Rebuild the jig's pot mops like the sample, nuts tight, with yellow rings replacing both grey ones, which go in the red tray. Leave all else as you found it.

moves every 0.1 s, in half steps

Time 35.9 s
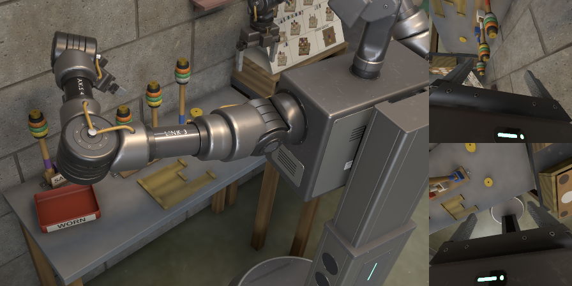C543 R543703565500600500588500548110e600599559 L439684511518569570423465554110e450651405

L532514523530554528500
L538520521523552527500e486554517
L546524521522552525500e487556525
Re501500502 L554526522522554525500e484552533
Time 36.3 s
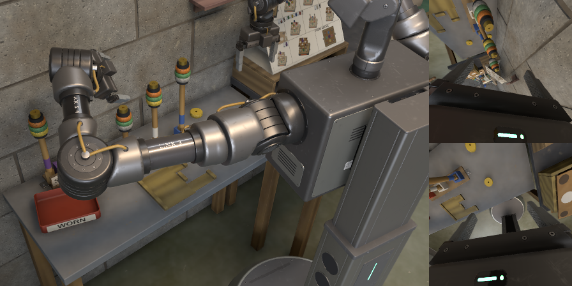C543 R543703565500600500588500548110e600599559 L446688516533560573455442568110e447664409

L559524524523558527500e483546540
L565518528524562529500e479532551
L568514529526562530500e479526555
L571506532529564531500e478520564
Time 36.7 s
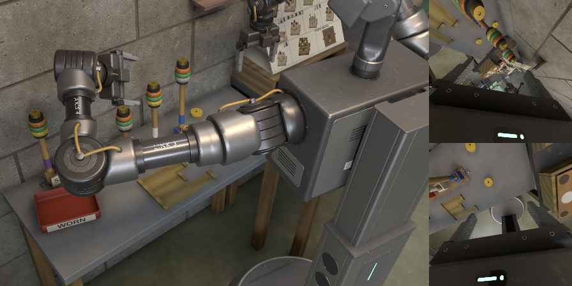C543 R543703565500600500588500548110e600599559 L458692521550556565497425567110e444671418

L572504529529566531500e482512569
L571498528530566533500e479496572
L570494524532566532500e485488570
L567490518532568532500e486474572
